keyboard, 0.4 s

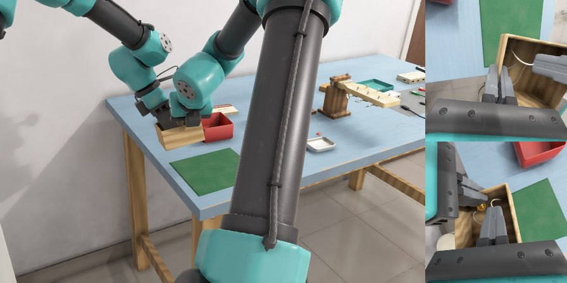R -53 421 906, -16 78 61, 97 -1 26, 0. L -99 452 941, 50 87 -6, 29 -23 -93, 2. Camera 1365, 1 47 88, 100 -3 0

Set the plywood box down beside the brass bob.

R> z13 L> x2
